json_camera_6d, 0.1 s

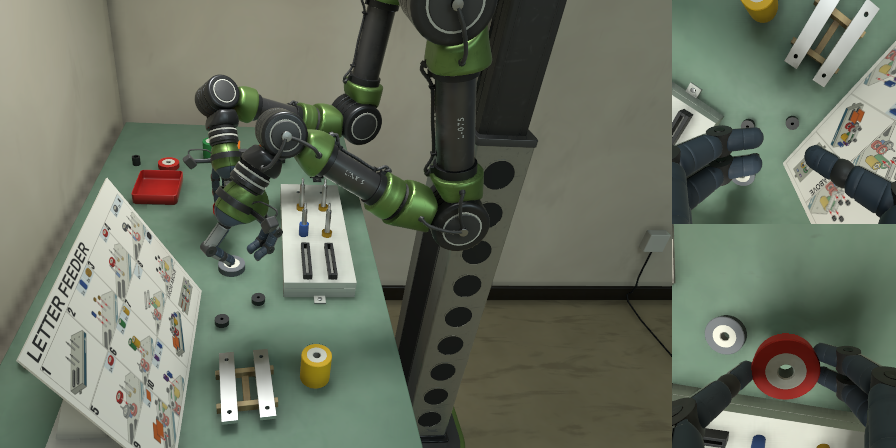R -241 -40 1222, -10 83 55, -38 -54 75, 50, tips 0 -33 145, 12 33 146, -12 34 146. L -161 62 957, -8 83 55, -78 29 -55, 32, tips 0 25 130, 12 -24 131, -12 -24 131. Base. Camera 773, 9 -83 -55
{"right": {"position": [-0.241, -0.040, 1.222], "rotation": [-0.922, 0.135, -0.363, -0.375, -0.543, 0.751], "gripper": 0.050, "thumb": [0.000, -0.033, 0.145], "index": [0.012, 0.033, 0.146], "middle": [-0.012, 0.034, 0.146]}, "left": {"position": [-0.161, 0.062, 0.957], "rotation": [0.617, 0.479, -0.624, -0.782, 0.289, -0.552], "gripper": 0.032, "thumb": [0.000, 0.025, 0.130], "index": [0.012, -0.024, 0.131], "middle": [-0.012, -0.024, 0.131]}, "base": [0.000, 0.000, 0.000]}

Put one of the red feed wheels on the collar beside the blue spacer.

{"right": {"position": [-0.172, -0.053, 1.218], "rotation": [-0.870, 0.207, -0.448, -0.485, -0.524, 0.700], "gripper": 0.035, "thumb": [0.000, -0.017, 0.141], "index": [0.012, 0.020, 0.143], "middle": [-0.012, 0.020, 0.143]}, "left": {"position": [-0.161, 0.062, 0.957], "rotation": [0.617, 0.480, -0.624, -0.782, 0.289, -0.552], "gripper": 0.032, "thumb": [0.000, 0.025, 0.130], "index": [0.012, -0.025, 0.131], "middle": [-0.012, -0.024, 0.131]}, "base": [0.000, 0.000, 0.000]}
